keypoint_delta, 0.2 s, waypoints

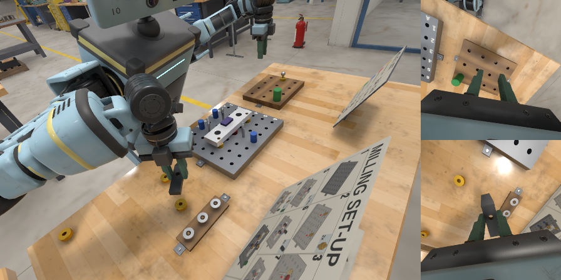R -136 378 326, 0 100 0, 100 0 -4, 25. L 170 340 905, -1 100 1, 49 0 87, 34. Base. Camera 508, -10 65 75, 99 15 0

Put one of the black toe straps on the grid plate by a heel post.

R540499532512500493488500507 L500500500500501501500500501 B500500500
